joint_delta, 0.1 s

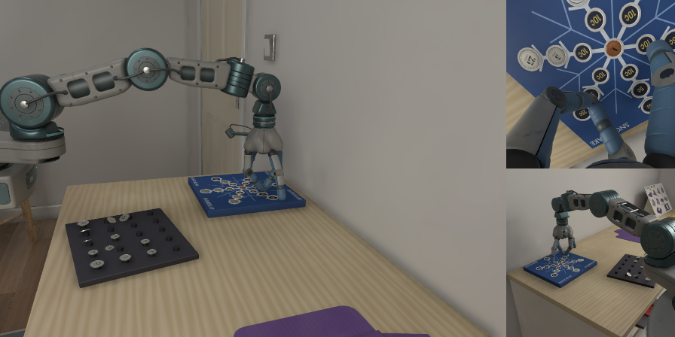R joints 25 -15 66 39 0 74 -15, 747 -170 54, 2 0 -100, 100 8 2, 2, tips 0 -10 157, 98 0 155, 0 10 158, -97 0 155. Torso joints 547. Base. Camera 321 -1077 403, 38 88 -29, 92 -39 3

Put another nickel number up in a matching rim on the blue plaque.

R501497507507500486501498t500507496i500500500m500487492r500500500 B500500500
